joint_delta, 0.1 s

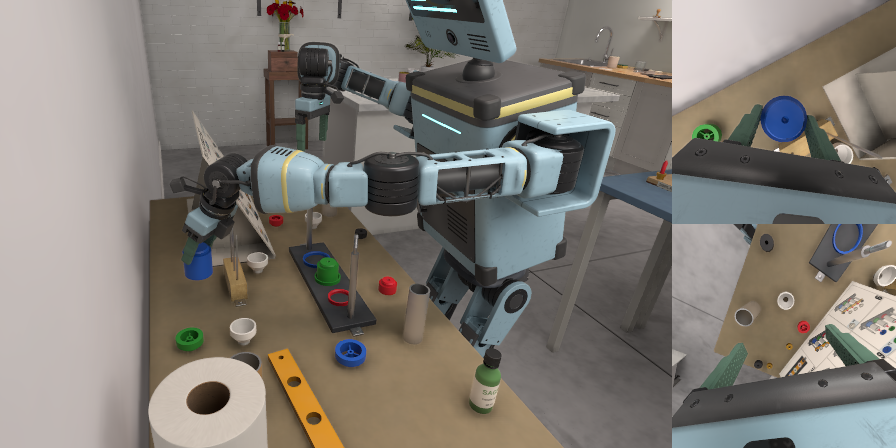R joints 118 62 -85 125 -73 101 -69, 348 -272 1152, 0 0 -100, 72 69 0, 110. L joints 99 2 -92 39 92 -60 -5, 688 17 1013, 33 -28 -90, -65 -76 0, 59. Torso joints 498. Base. Camera 706 910 1513, -31 -84 -45, -94 33 4

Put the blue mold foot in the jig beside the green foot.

R499500499500500500500500 L543497530491512440489494 B500500500
